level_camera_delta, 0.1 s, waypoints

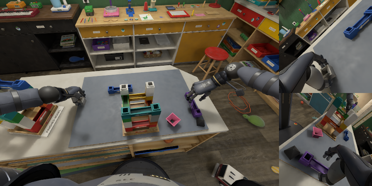R 316 539 357, 0 100 0, -99 0 -10, 48, tips 15 15 124, 24 78 125, 6 78 125, -10 40 66, -21 39 60. L -349 569 375, 0 100 0, -2 0 -100, 40, tips 15 -19 124, 24 -74 126, 6 -74 125, -10 -40 66, -21 -39 59. Base. Head 4 53. Camera 609, 0 80 60, 100 0 0

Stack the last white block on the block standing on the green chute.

R500499499500500500501t500500500i500500500m500501500r500500500l500500500 L500503500500499500489t500495500i500509500m500506500r500500500l499500500 B500500500 E499500
